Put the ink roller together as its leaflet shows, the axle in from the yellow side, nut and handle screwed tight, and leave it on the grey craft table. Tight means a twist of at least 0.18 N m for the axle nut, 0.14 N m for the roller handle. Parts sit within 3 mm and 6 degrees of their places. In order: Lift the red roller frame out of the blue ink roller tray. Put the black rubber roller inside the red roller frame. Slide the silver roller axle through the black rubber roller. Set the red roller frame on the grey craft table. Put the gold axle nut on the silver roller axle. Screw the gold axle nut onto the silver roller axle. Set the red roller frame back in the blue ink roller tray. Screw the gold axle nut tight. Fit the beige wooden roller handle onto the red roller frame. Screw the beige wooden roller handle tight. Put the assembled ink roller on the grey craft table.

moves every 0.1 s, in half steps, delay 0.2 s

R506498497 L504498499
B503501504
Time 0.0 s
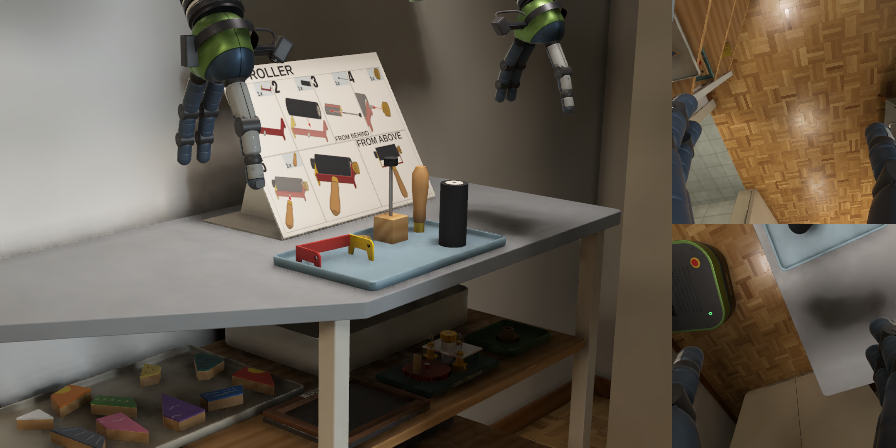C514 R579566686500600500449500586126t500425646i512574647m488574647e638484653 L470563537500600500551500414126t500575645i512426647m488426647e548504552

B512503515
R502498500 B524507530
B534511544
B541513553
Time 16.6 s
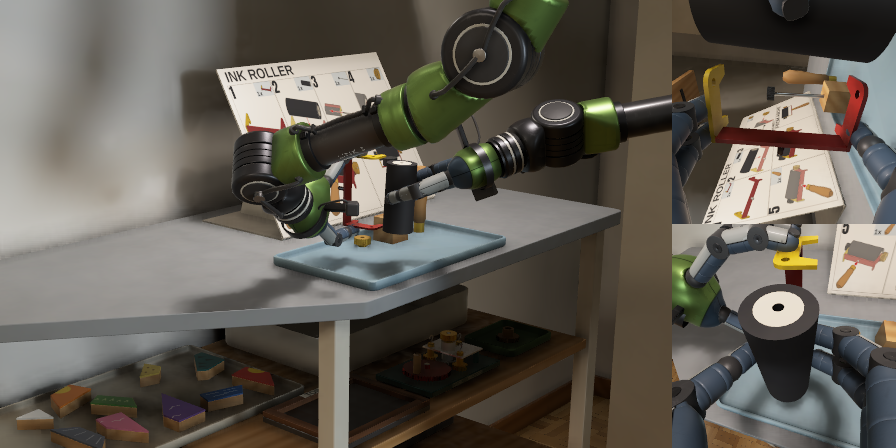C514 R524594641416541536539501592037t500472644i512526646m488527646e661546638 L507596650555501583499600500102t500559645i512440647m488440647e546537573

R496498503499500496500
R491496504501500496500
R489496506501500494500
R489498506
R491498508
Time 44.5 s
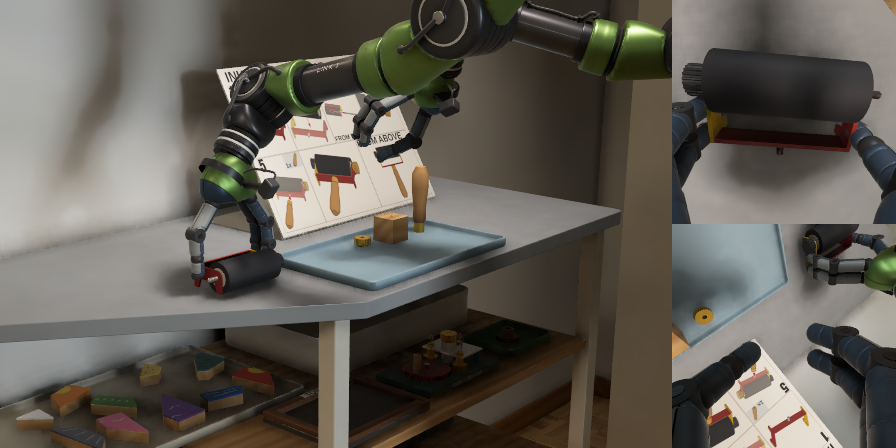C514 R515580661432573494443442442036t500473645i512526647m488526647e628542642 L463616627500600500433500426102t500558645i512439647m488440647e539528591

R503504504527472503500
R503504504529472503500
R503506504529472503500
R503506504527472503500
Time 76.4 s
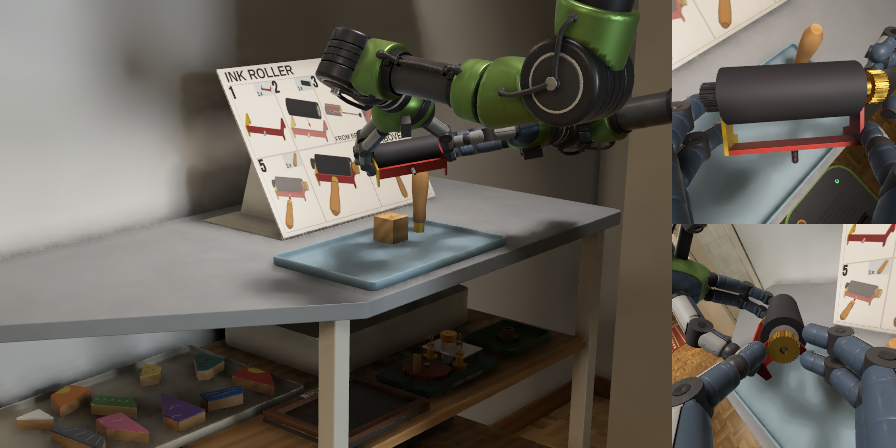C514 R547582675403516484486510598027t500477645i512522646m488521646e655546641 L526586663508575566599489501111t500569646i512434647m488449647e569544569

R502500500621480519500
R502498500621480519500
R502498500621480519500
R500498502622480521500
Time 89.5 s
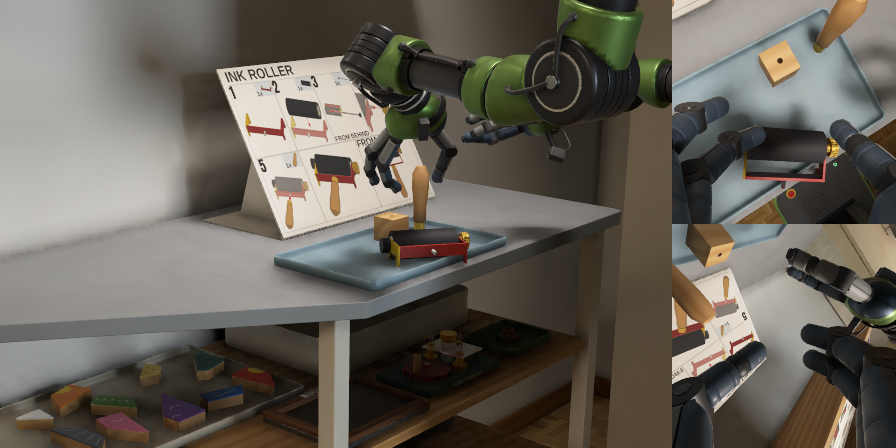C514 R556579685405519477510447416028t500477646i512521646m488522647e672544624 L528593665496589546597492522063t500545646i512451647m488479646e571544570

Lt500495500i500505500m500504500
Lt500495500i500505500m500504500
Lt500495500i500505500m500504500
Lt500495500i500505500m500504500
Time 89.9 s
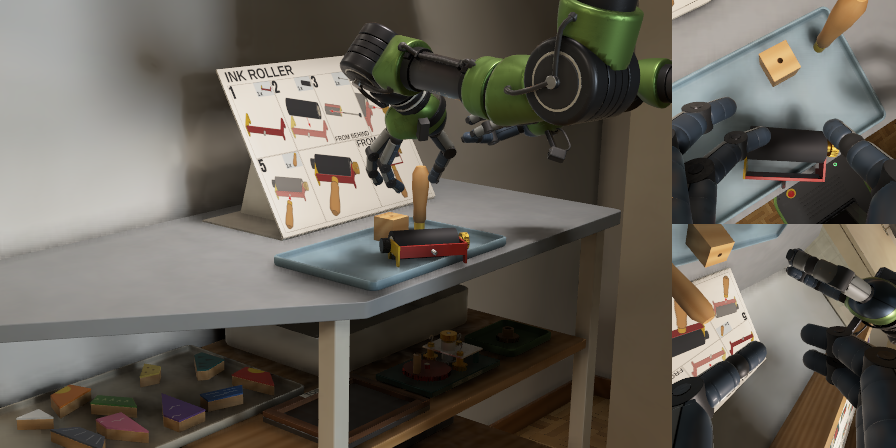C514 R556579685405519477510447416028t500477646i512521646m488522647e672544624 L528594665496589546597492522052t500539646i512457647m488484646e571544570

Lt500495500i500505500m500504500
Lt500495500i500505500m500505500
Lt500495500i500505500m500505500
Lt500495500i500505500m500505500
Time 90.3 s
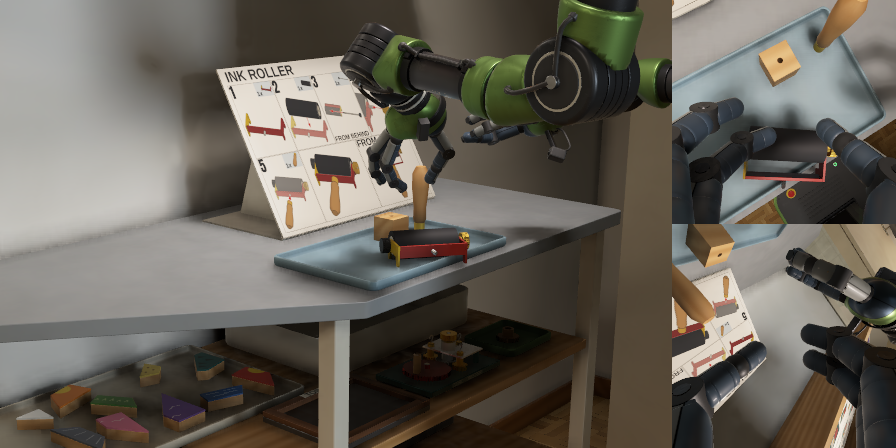C514 R556579685405519477510447416028t500477646i512521646m488522647e672544624 L528594665496589546597492522041t500533646i512462647m488488646e571544570

Lt500495500i500505500m500505500
Lt500495500i500505500m500505500
Lt500495500i500505500
Lt500495500i500505500
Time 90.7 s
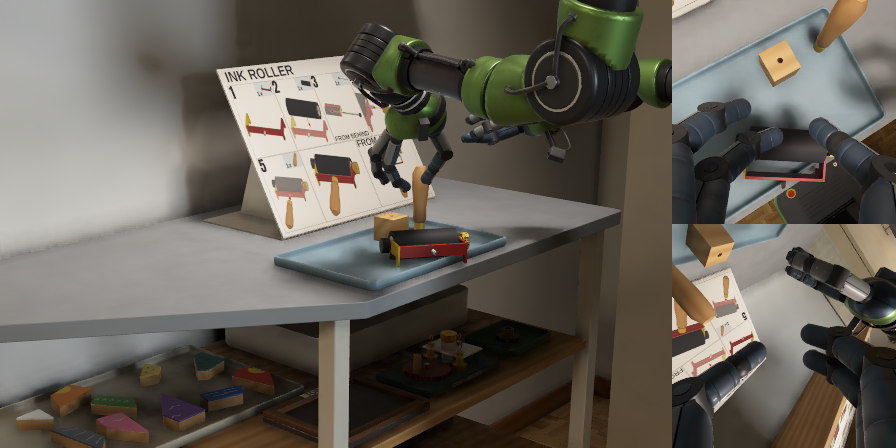C514 R556579685405519477510447416028t500477646i512521646m488522647e672544624 L528594665496589546597492522029t500527646i512468647m488494647e571544570

Lt500495500i500505500
Lt500495500i500505500
Lt500495500i500505500
Lt500495500i500505500
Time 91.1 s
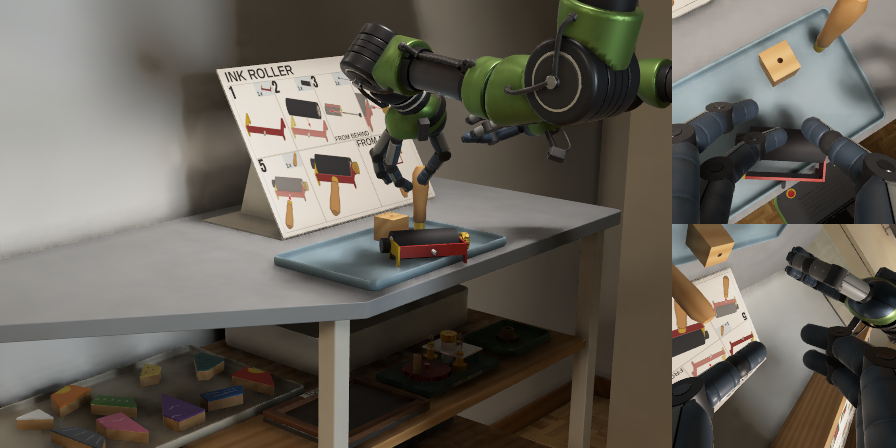C514 R556579685405519477510447416028t500477646i512521646m488522647e672544624 L528594665496589546597492522020t500521646i512473647m488496647e571544570

Lt500495500i500505500
Lt500495500i500505500
Lt500495500i500505500
Lt500495500i500505500
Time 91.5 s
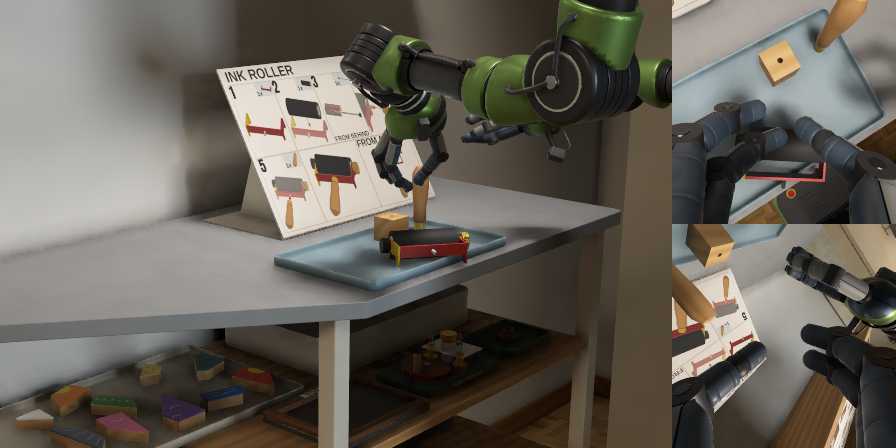C514 R556579685405519477510447416028t500477646i512521646m488522647e672544624 L528594665496589546597492522010t500515646i512480647m488496647e571544570

Lt500495500i500505500
Lt500495500i500505500
Lt500506500i500501500m500488500
Lt500516500i500491500m500482500
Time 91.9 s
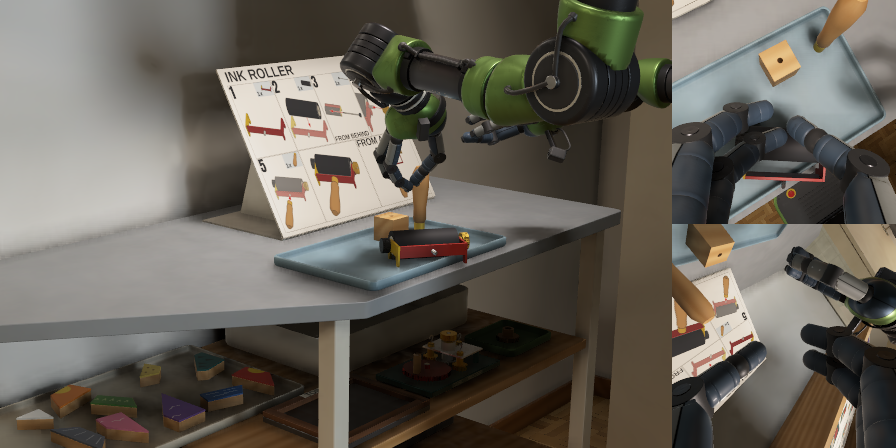C514 R556579685405519477510447416028t500477646i512521646m488522647e672544624 L528594665496589546597492522002t500510646i512485647m488496647e571544570

Lt500521500i500482500m500477500
Lt500525500i500477500m500474500
Lt500528500i500473500m500473501
Lt500529500i500472500m500469500
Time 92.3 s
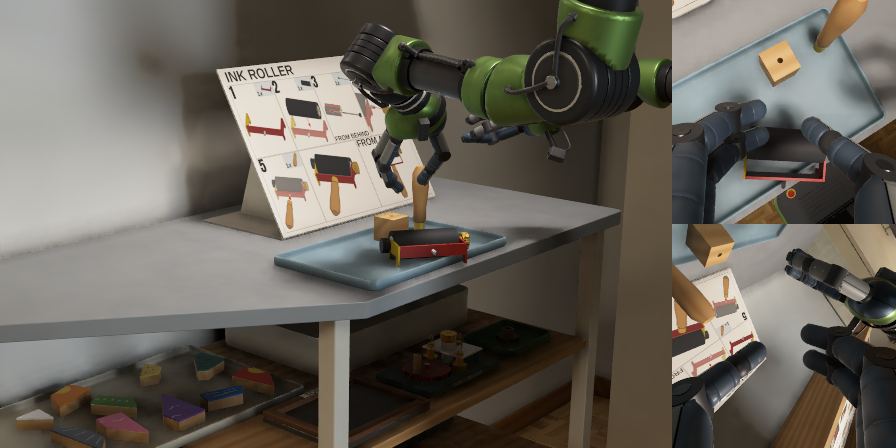C514 R556579685405519477510447416028t500477646i512521646m488522647e672544624 L528594665496589546597492522040t500530646i512471647m488474647e571544570

Lt500526500i500471500m500472500
Lt500527499i500476500m500474500
hold
Li500489499m500489499
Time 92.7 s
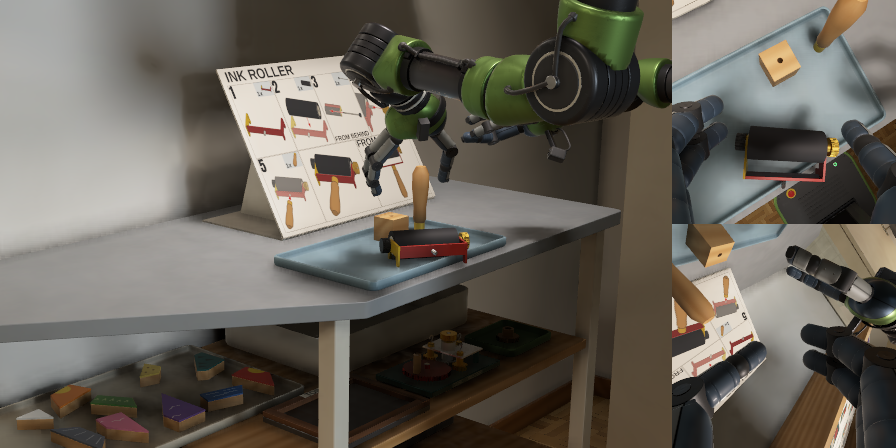C514 R556579685405519477510447416028t500477646i512521646m488522647e672544624 L528594665496589546597492522117t500568646i512434648m488435648e571544570

Lm500493499
Lt500501500
hold
L503502493496502501500
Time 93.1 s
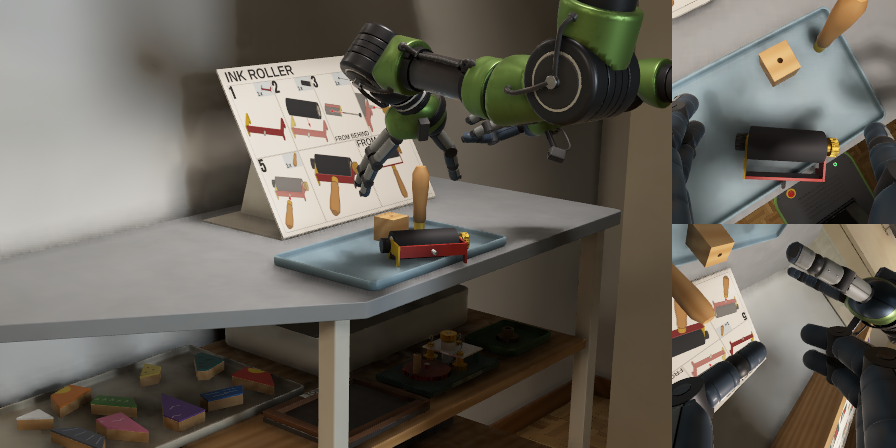C514 R556579685405519477510447416028t500477646i512521646m488522647e672544624 L528594665496589546597492522126t500575645i512426647m488426647e571544570

L504506489492504499500
L506510487488506500500
L508510486488506500500
L508512486488508500500
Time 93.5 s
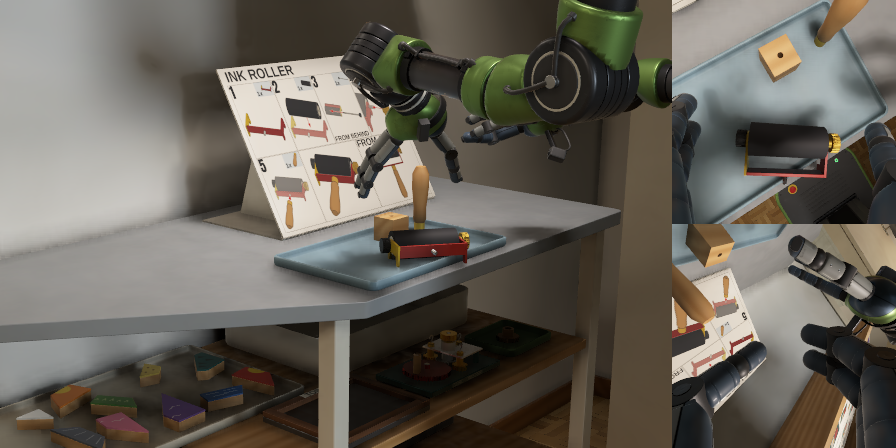C514 R556579685405519477510447416028t500477646i512521646m488522647e672544624 L529595663497590543598493521126t500575645i512426647m488425647e570544571

L508510486488508500500
L506510487488506500500
L505510485488506500500
L507512484488506500500
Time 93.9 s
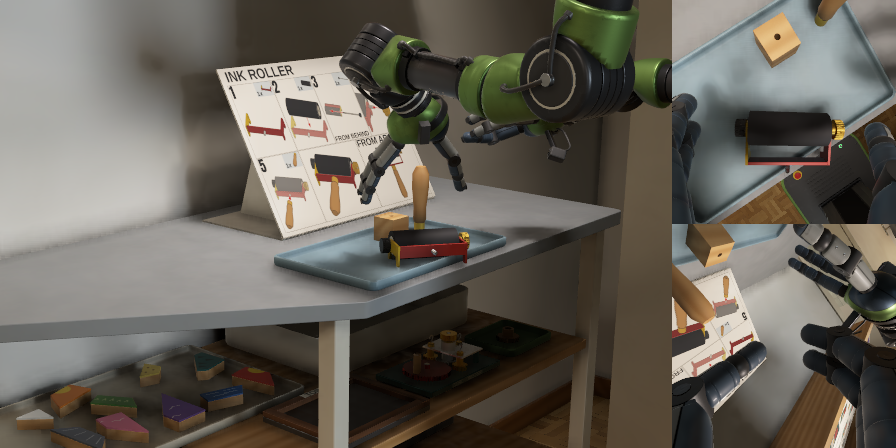C514 R556579685405519477510447416028t500477646i512521646m488522647e672544624 L530597661499594535598495517126t500575645i512426647m488425647e569544572

L507512484488506500500
L508510486488506500500
L506510487488506500500
L506510487488508500500
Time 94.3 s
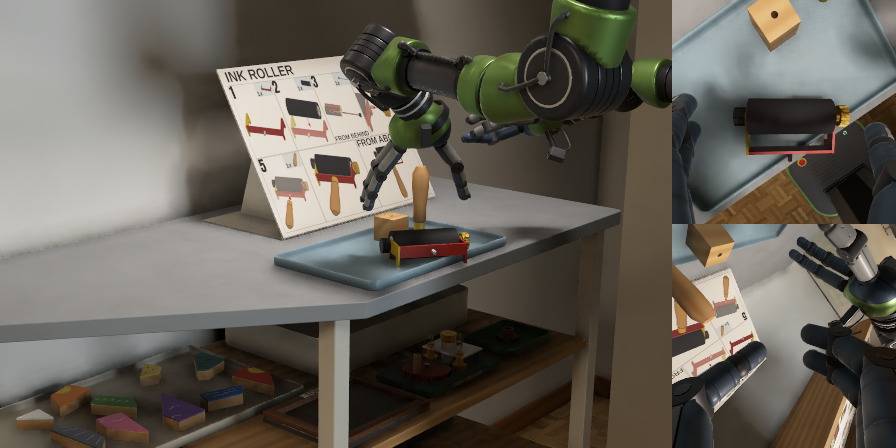C514 R556579685405519477510447416028t500477646i512521646m488522647e672544624 L531599658500596529599496514126t500575645i512426647m488425647e569544573

L506512487488508500500
L508510486488506500500
L508510486488506500500
L507510484488506500500
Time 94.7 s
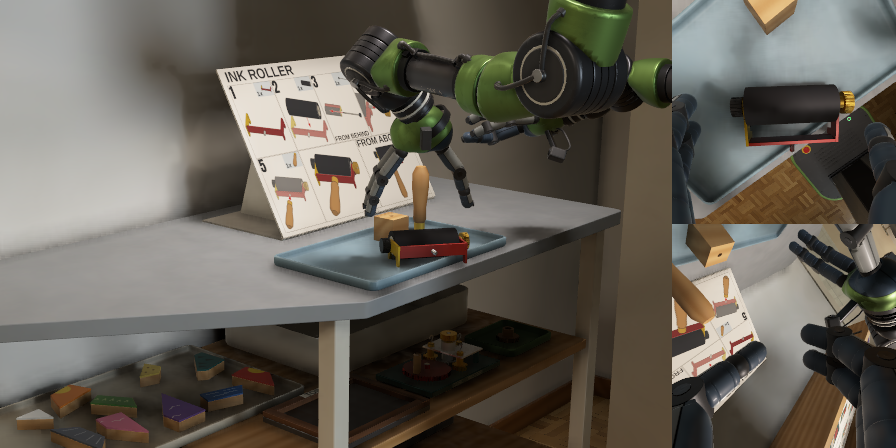C514 R556579685405519477510447416028t500477646i512521646m488522647e672544624 L532601656501598522599497510126t500575645i512426647m488425647e568543575

L505510485488506500500
L505512485488506502500
L506512487488506502500
L508512488488506500500
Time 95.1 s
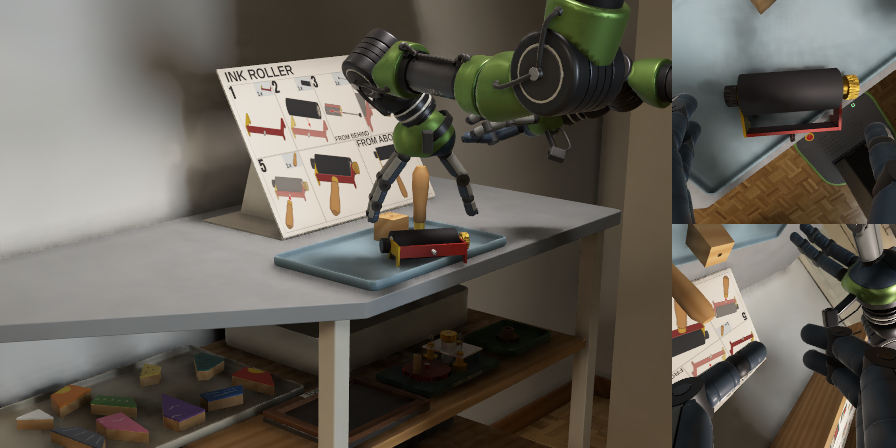C514 R556579685405519477510447416028t500477646i512521646m488522647e672544624 L533604653501599514600498506126t500575645i512426647m488425647e567543576

L506508489488506500500
L504504491
hold
hold
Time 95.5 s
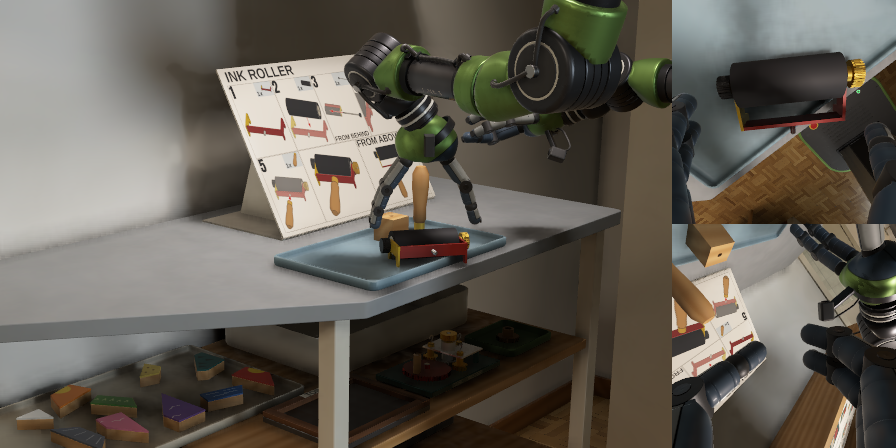C514 R556579685405519477510447416028t500477646i512521646m488522647e672544624 L534605652501600507600498503126t500575645i512426647m488425647e567542578

hold
L502514500
L502528500
L502540502
L502540502
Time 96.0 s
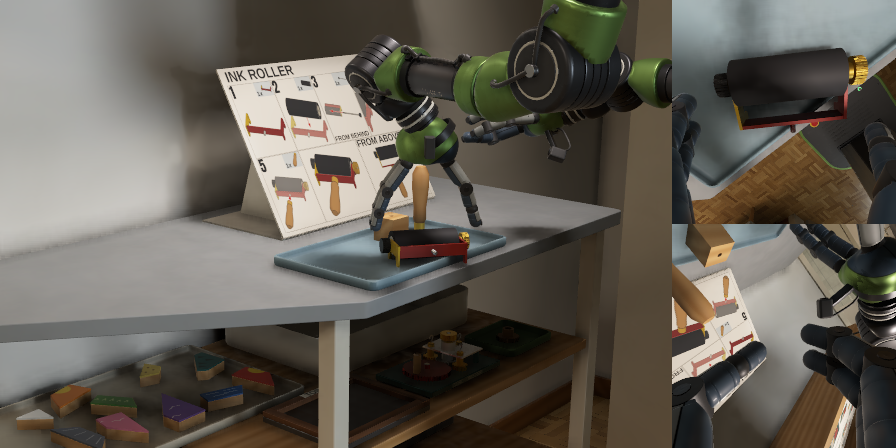C514 R556579685405519477510447416028t500477646i512521646m488522647e672544624 L534609651502600507600498503126t500575645i512426647m488425647e567542578

L502538502
L502532500502502500500
L500522500
hold
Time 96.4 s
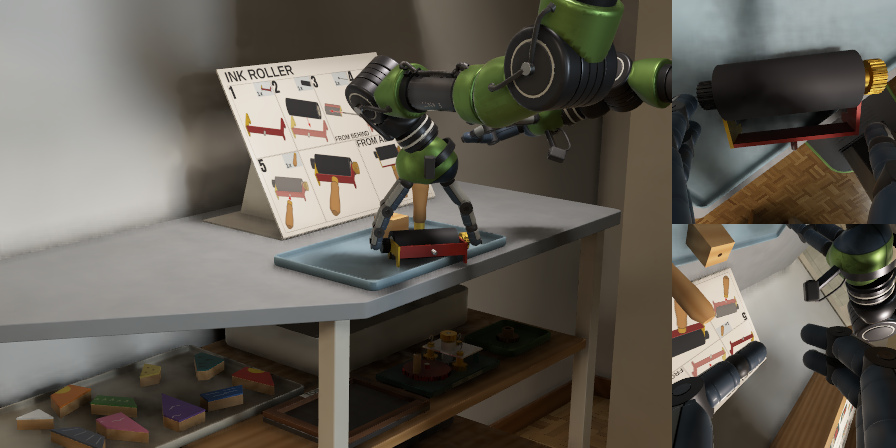C514 R556579685405519477510447416028t500477646i512521646m488522647e672544624 L534615652502600507600498502126t500575645i512426647m488425647e566542580

hold
hold
Lt500496500i500505500m500505500
Lt500495500
Lt500496500i500505500m500504500
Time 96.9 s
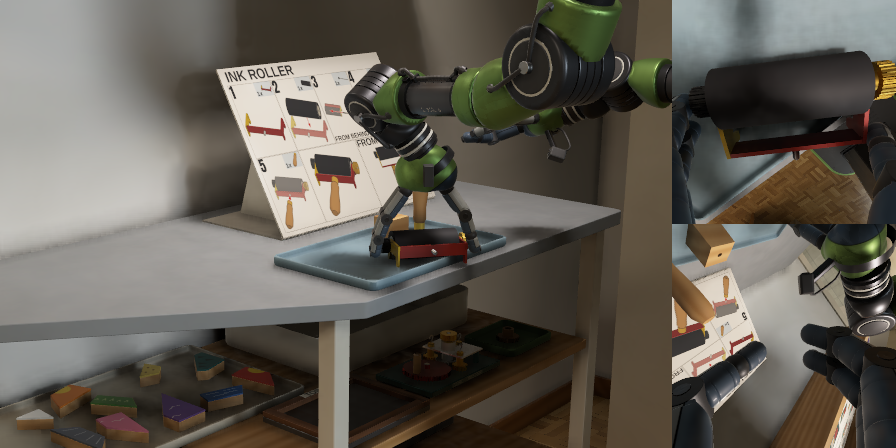C514 R556579685405519477510447416028t500477646i512521646m488522647e672544624 L534616652502600507600498502126t500575645i512426647m488426647e566542580

Lt500502500i500499500m500504500
Lm500504499
L502498498m500504499
Lm500504499
Lm500505500
Lm500506500
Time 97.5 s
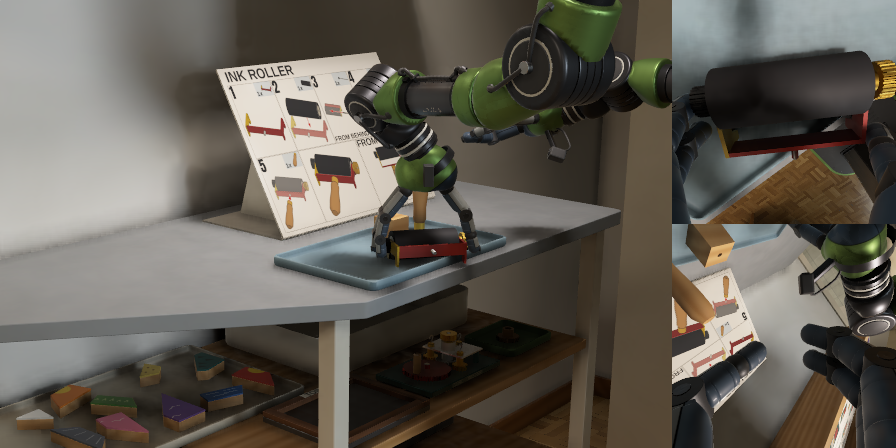C514 R556579685405519477510447416028t500477646i512521646m488522647e672544624 L534616652502600508600498502124t500574645i512428647m488438646e566542580

Lm500506500
Lm500506500
Lm500506500
Lm500506500
Lm500506500
Lm500502500
Lt500493503i500505502m500505501
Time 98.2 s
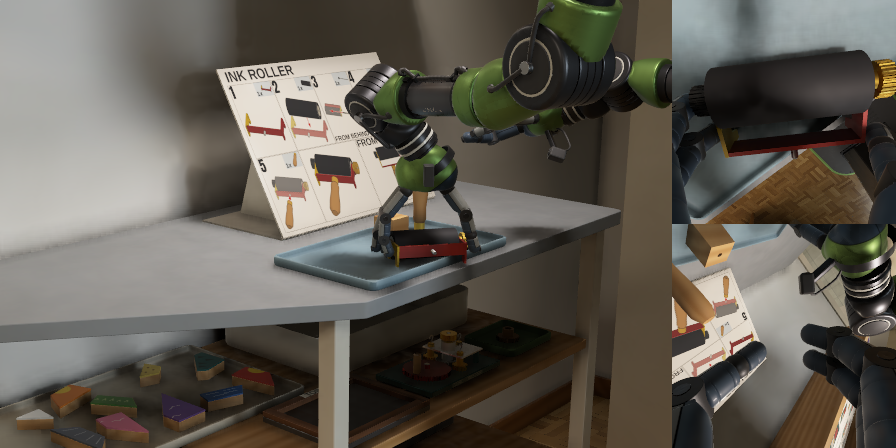C514 R556579685405519477510447416028t500477646i512521646m488522647e672544624 L534616652502600507600498502120t500574645i512428647m488446646e566542580

Lt500483505i500513504m500512501
Lt500473506i500520505m500520500
Lt500473505i500520504m500522499
Li500521504
Lm500523499
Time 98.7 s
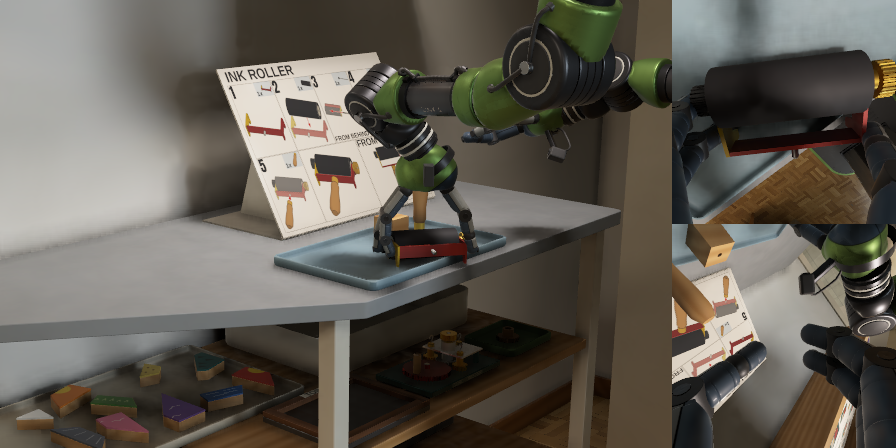C514 R556579685405519477510447416028t500477646i512521646m488522647e672544624 L534616652502600508600498502114t500570647i512430648m488448646e566542580

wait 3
R499500496502500500500 L502492498
R497500492504500499500 L502486498
R494502491506498499500 L502478500
R494502489506498497500 L502474500
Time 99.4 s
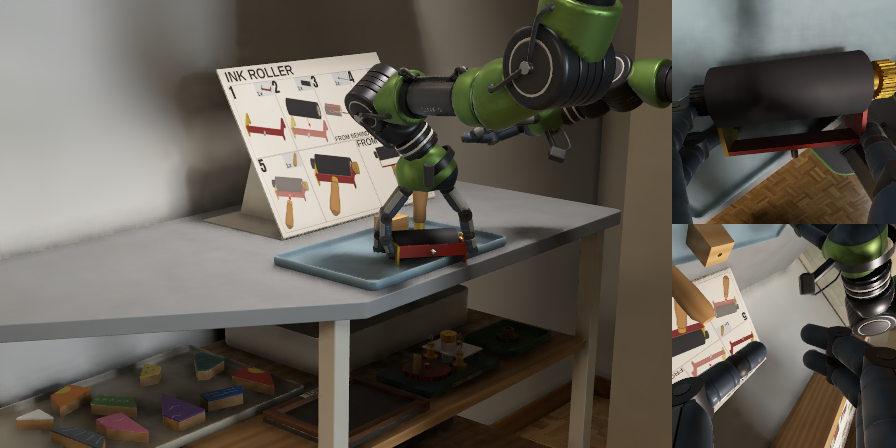C514 R555579685405519477510447416028t500477646i512521646m488522647e672544624 L534616652502600507600498502113t500570647i512431648m488448646e566542579

R494502489506498497500 L500472500502500500500
R492502487508498497500 L500472498504498499500
R491504485510498498500 L496470499510498500500
R489504484509496496500 L493470497516496499500
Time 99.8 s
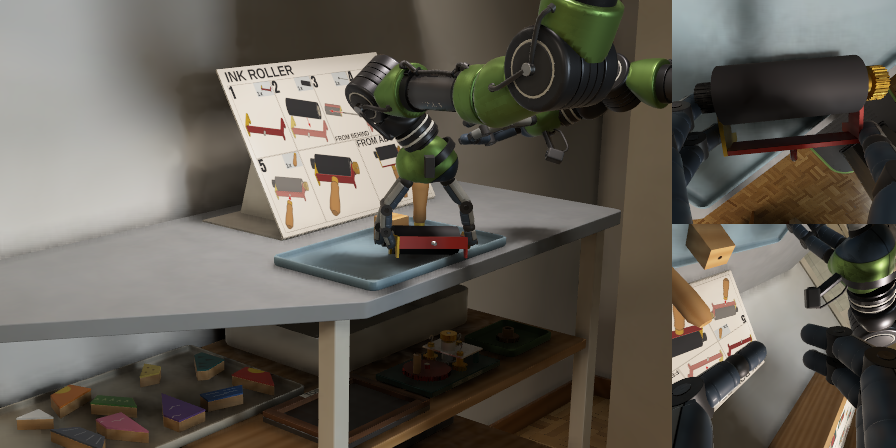C514 R554580683405521477510450414028t500477646i512521646m488522647e673544625 L534612652502600508600498502111t500569647i512433648m488448646e566542579

R489504482509496496500 L491474497522496498500t500477504i500516503m500523499
R487504482511496496500 L491484496526494495500t500484498i500513499m500512498
R486506480511498496500 L487488498530494495500t500488497i500511498m500508499
R487506484509498496500 L489492498526494495500t500519494i500487495m500502501
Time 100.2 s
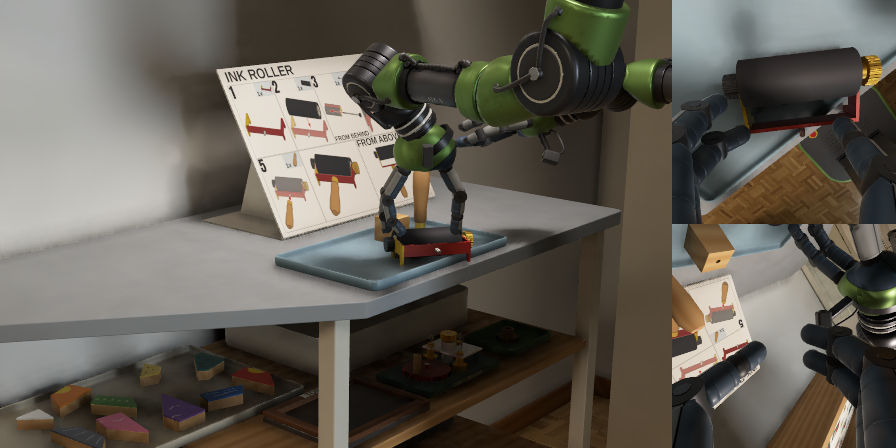C514 R552581680406525476511456411028t500477646i512521646m488522647e673544626 L533607652503598520600496505066t500544651i512451651m488471645e568543574

Lt500516496i500490497m500502502
Lt500506497i500495498m500502502
Lt500500499i500501499m500504501
Lt500497499i500502499m500505500
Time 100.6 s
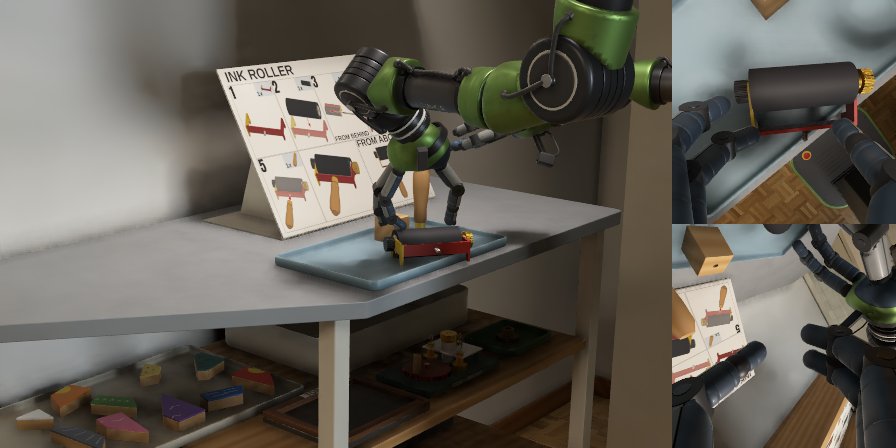C514 R550582678407528476511459409028t500477646i512521646m488522647e673544627 L531606652504595531600493507078t500554646i512446648m488474646e570544571

Lt500496500i500503500m500506500
Lt500496500i500504500m500506500
Lt500495500i500504500m500506500
Lt500496500i500504500m500506500
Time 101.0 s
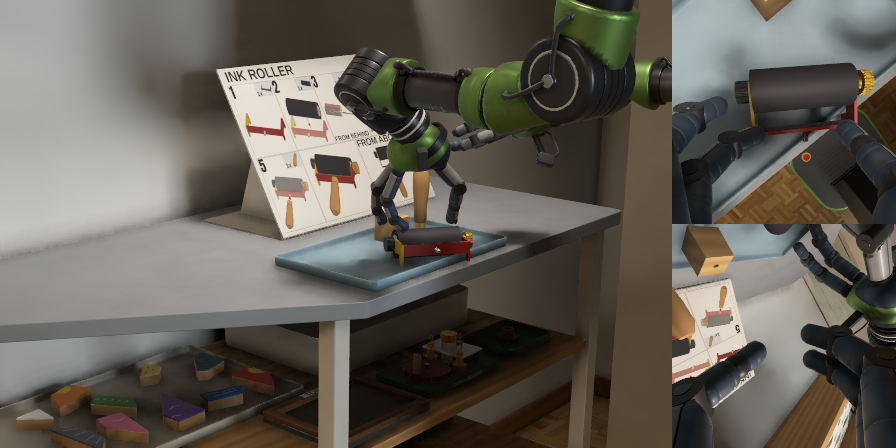C514 R550582678407528476511459409028t500477646i512521646m488522647e673544627 L531606652504595531600494507068t500549646i512449647m488479647e570544571

Lt500496500i500504500m500506500
Lt500495500i500504500m500506500
Lt500495500i500504500m500506500
Lt500495500i500504500m500506500
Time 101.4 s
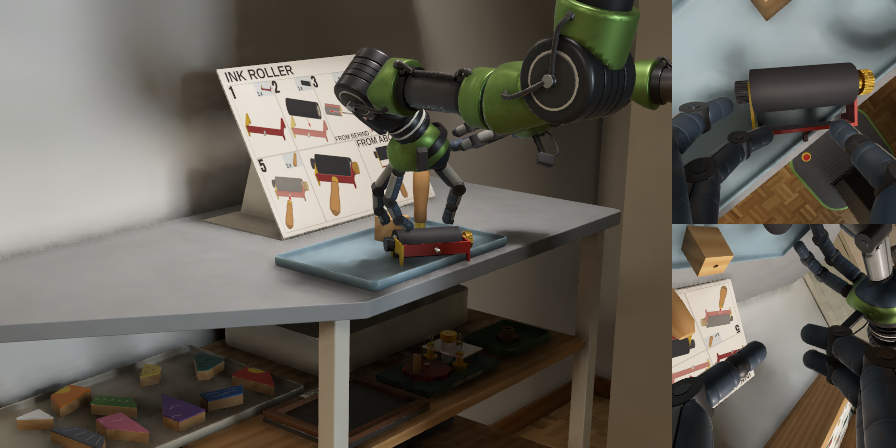C514 R550582678407528476511459409028t500477646i512521646m488522647e673544627 L531606652504595531600494507057t500544646i512454647m488486647e570544571

Lt500495500i500505500m500506500
Lt500495500i500505500m500506500
Lt500495500i500505500
Lt500495500i500505500
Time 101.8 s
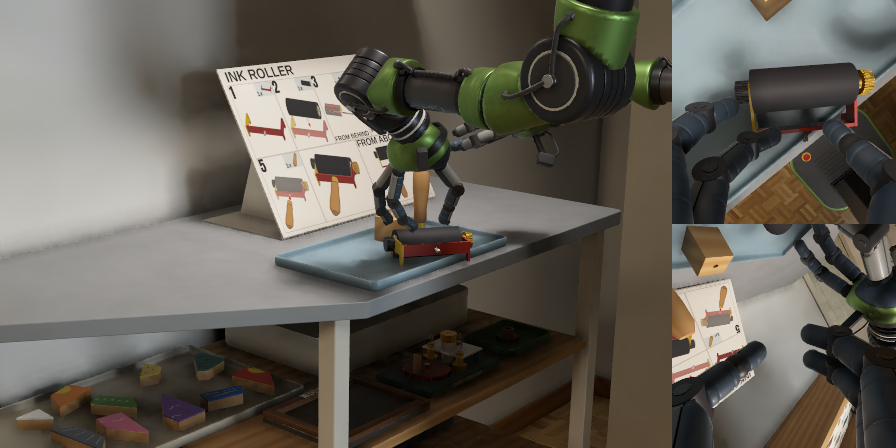C514 R550582678407528476511459409028t500477646i512521646m488522647e673544627 L531606652504595531600494507044t500538646i512460647m488494647e570544571

Lt500495500i500505500
Lt500495500i500505500
Lt500494500i500505500
Lt500494500i500505500
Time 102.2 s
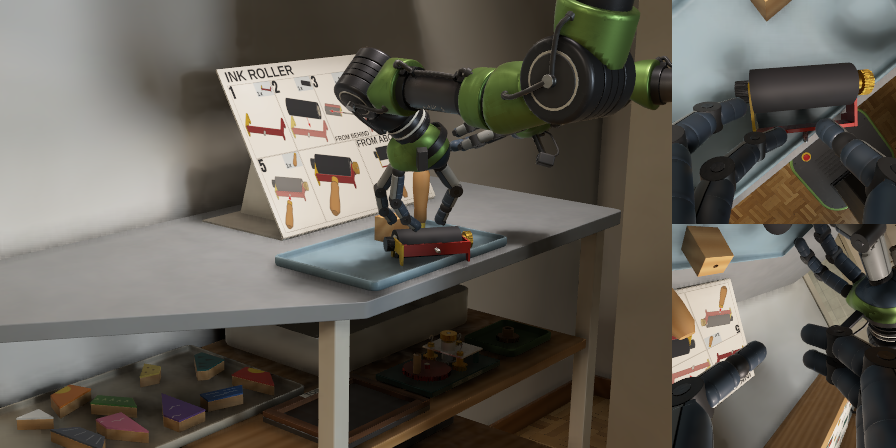C514 R550582678407528476511459409028t500477646i512521646m488522647e673544627 L531606652504595531600494507034t500532646i512465647m488496647e570544571

Lt500494500i500506500
Lt500494500i500506500
Lt500494500i500506500
Lt500494500i500506500
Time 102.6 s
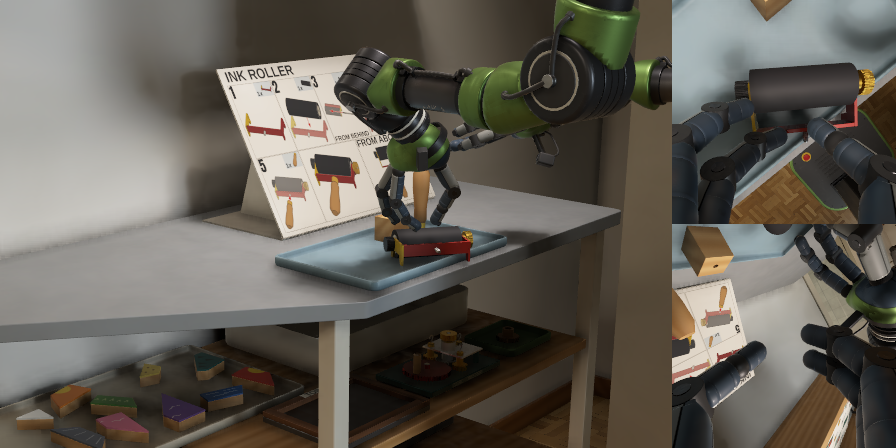C514 R550582678407528476511459409028t500477646i512521646m488522647e673544627 L531606652504595531600494507024t500525646i512471647m488496647e570544571

Lt500494500i500506500
Lt500494500i500506500
Lt500494500i500506500
Lt500494500i500506500
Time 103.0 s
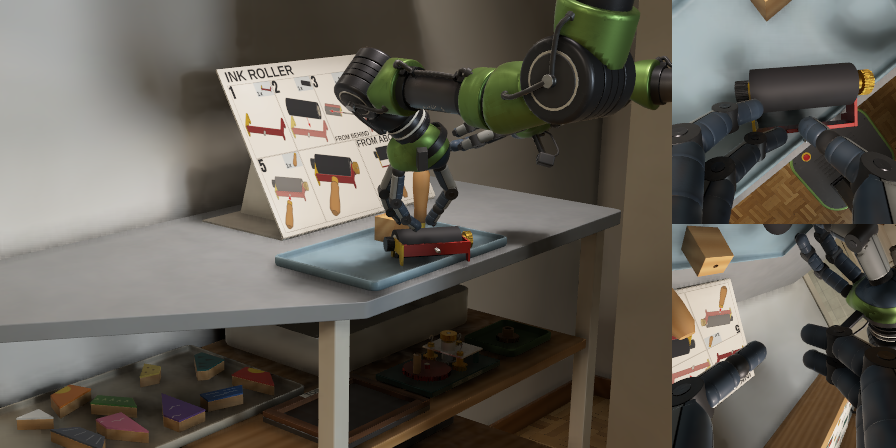C514 R550582678407528476511459409028t500477646i512521646m488522647e673544627 L531606652504595531600494507014t500518646i512478647m488496647e570544571

Lt500494500i500506500
Lt500494500i500506500
Lt500503500i500502500m500489500
Lt500513499i500492499m500483499
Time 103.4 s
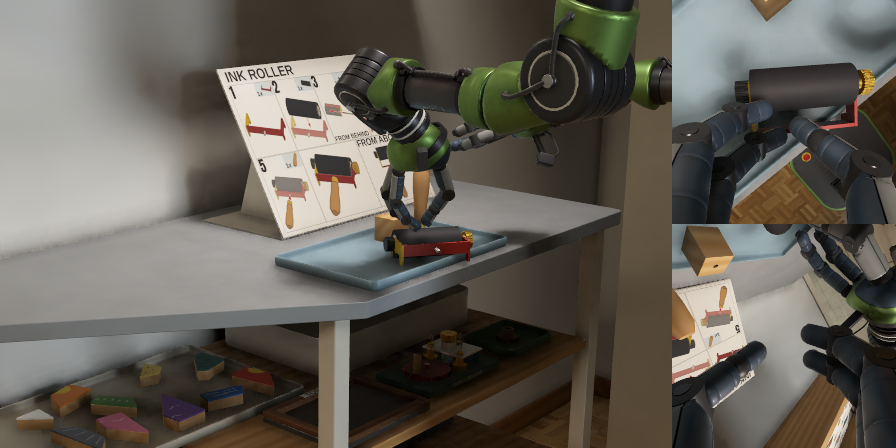C514 R550582678407528476511459409028t500477646i512521646m488522647e673544627 L531606652504595531600494507003t500511646i512485647m488496647e570544571

Lt500521500i500483500m500477500
Lt500525500i500478500m500474500
Lt500528500i500473500m500471500
Lt500529500i500471500m500469500
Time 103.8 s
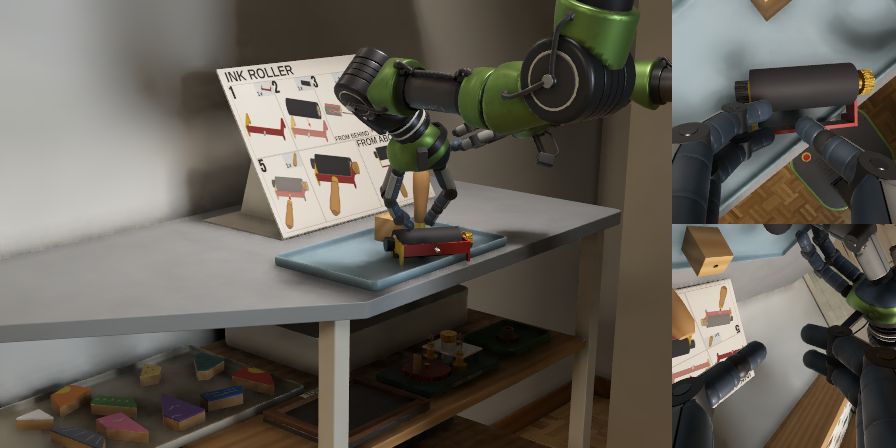C514 R550582678407528476511459409028t500477646i512521646m488522647e673544627 L531606652504595531600494507031t500525646i512476647m488478647e570544571

Lt500528499i500473499m500472499
Lt500527499i500471499m500470499
Lt500517500i500481499m500480499
Li500488499m500488499
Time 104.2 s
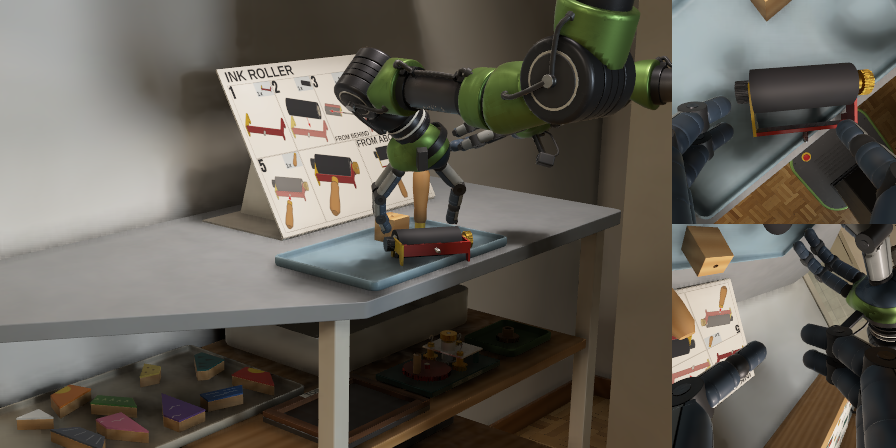C514 R550582678407528476511459409028t500477646i512521646m488522647e673544627 L531606652504595531600494507099t500560646i512443647m488443647e570544571

Lt500504500m500496500
hold
hold
L504498499498498500500t500501500
L504498501494498501500
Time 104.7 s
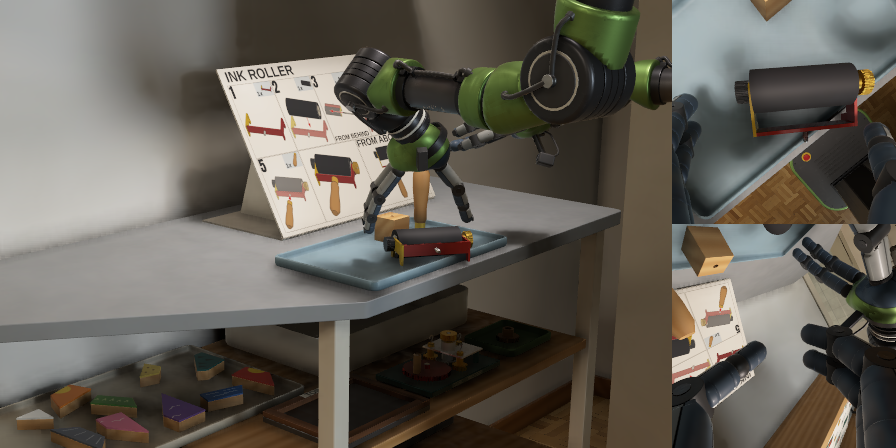C514 R550582678407528476511459409028t500477646i512521646m488522647e673544627 L531606652504595531600494507126t500575646i512426646m488426647e570544571

L507498503492498501500
L505498503492498501500
L507498503492498501500
L507498503492496499500
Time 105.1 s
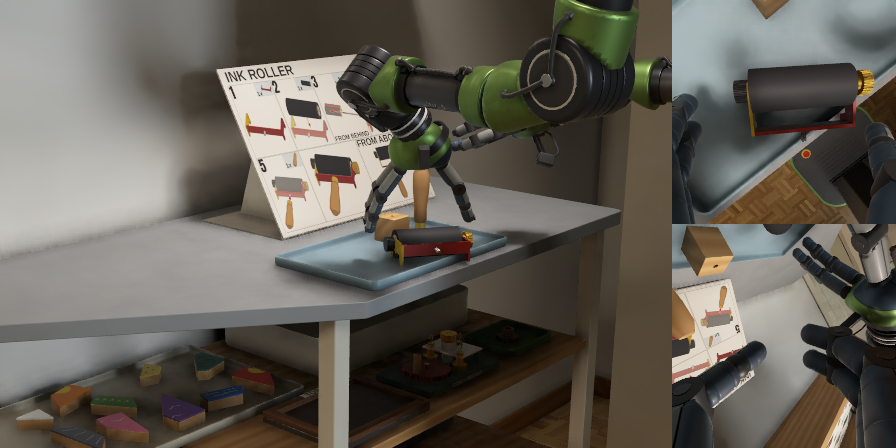C514 R550582678407528476511459409028t500477646i512521646m488522647e673544627 L532606653503596527600495508126t500575646i512426646m488426647e569544572

L507498503492496499500
L506498501492496501500
L506498501492498501500
L507498503492498501500
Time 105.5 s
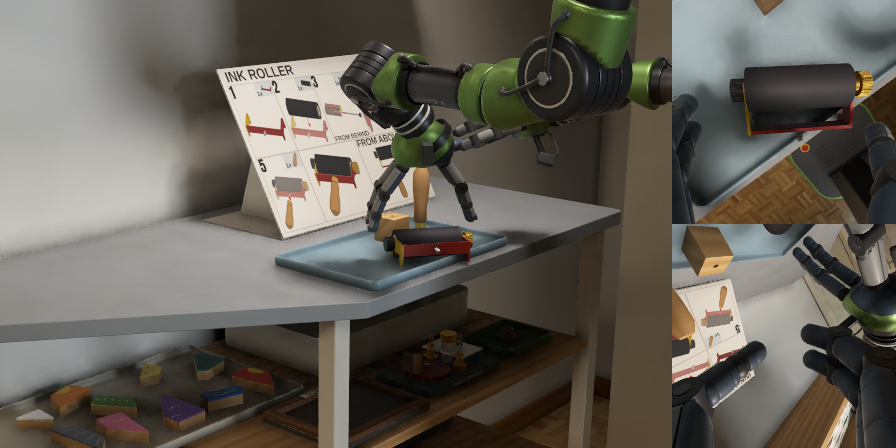C514 R550582678407528476511459409028t500477646i512521646m488522647e673544627 L533606653502597522599495511126t500575646i512426646m488426647e569544573

L507498503492498501500
L507498503492496501500
L507498503492496501500
L507498503492498499500
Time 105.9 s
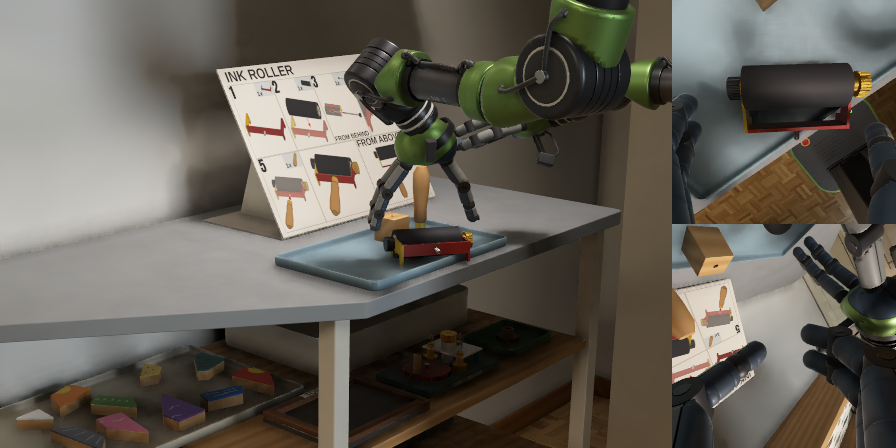C514 R550582678407528476511459409028t500477646i512521646m488522647e673544627 L534605654501599517599497513126t500575646i512426646m488426647e569543574

L507498503492498499500
L505498503492498501500
L505498503492496501500
L505498503492496501500
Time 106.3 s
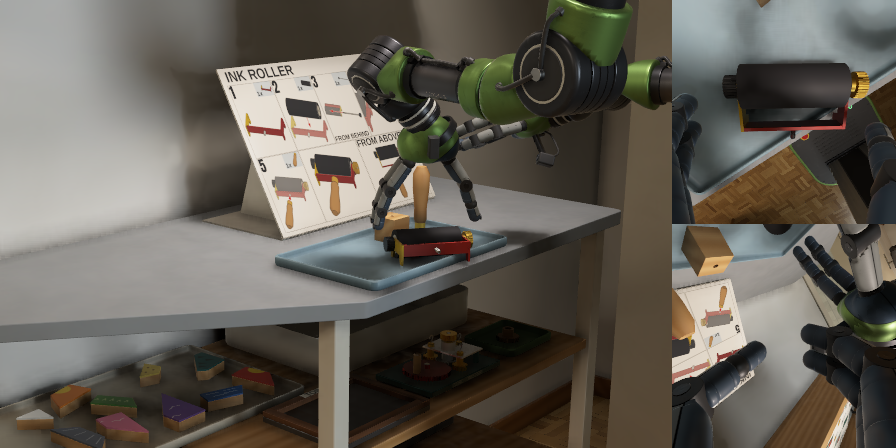C514 R550582678407528476511459409028t500477646i512521646m488522647e673544627 L535605655501599512599497514126t500575646i512426646m488426647e568543576

L507498503492498501500
L506498501492498501500
hold
hold
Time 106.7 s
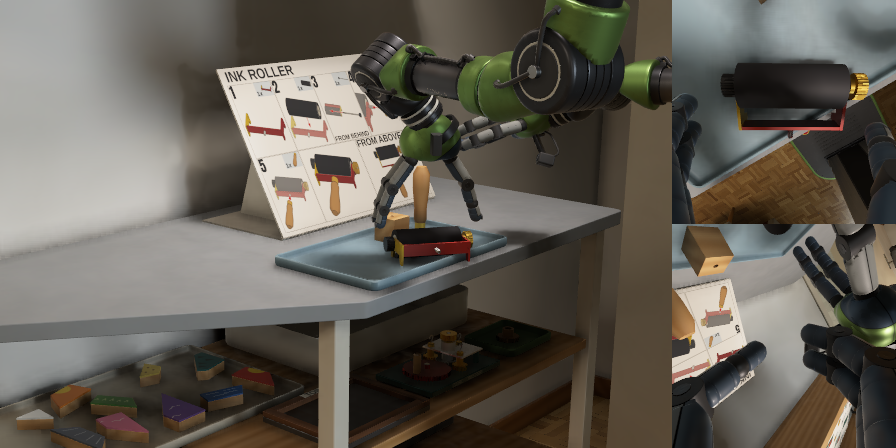C514 R550582678407528476511459409028t500477646i512521646m488522647e673544627 L535605655500600507599499516126t500575646i512426646m488426647e568542578

L502498500
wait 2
L502514498
L500528500
L500540500
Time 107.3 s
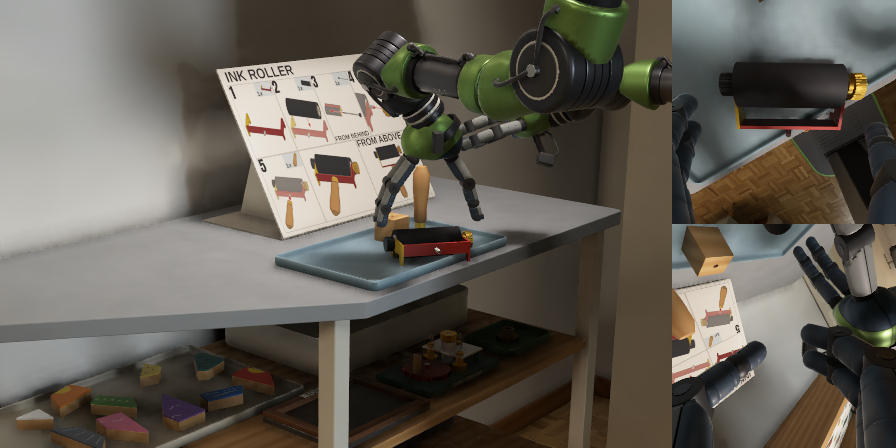C514 R550582678407528476511459409028t500477646i512521646m488522647e673544627 L536605655500600506599499516126t500575646i512426646m488426647e568542578

L500542502
L500540502
L502534502
L502522500
